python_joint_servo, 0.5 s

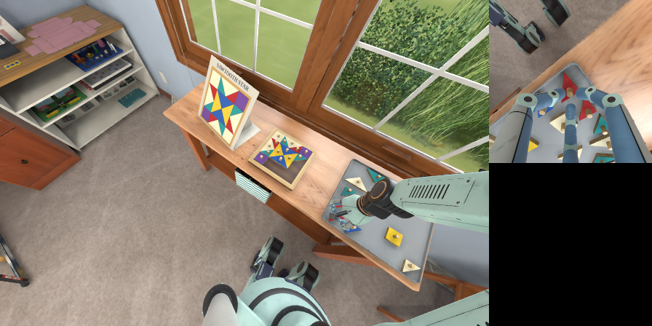R joints -3 18 132 -2 19 -17, 327 18 48, 0 0 -100, 93 37 0, 21, tips 0 -18 146, 16 9 146, -16 10 146. Torso joints 150. Base. Camera 32 247 689, 35 27 -90, 60 -80 0
arm.servo_j([-0.052, 0.313, 2.295, -0.038, 0.336, -0.293])
arm.gripper.move(0.021)
arm.move_thumb(0.000, -0.018, 0.146)
arm.move_index(0.016, 0.009, 0.146)
arm.move_middle(-0.016, 0.010, 0.146)
torso.move(0.150)
base.move(0.000, 0.000, 0.000)

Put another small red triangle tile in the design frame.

arm.servo_j([-0.048, 0.360, 2.297, -0.042, 0.288, -0.293])
arm.gripper.move(0.010)
arm.move_thumb(0.000, -0.013, 0.147)
arm.move_index(0.010, 0.006, 0.147)
arm.move_middle(-0.012, 0.007, 0.147)
